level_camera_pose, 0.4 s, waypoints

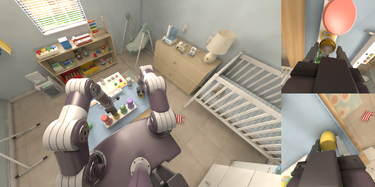R 5 901 540, 0 100 0, 99 0 14, 52. L -236 794 294, 0 100 1, -69 -1 73, 61. Base. Camera 940, 0 85 53, 100 0 0
R501725385500600500599500514052 L441699324500600501431499573061 B500500500

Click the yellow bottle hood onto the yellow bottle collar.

R501725385500600500599500514050 L441699324500600501408499539008
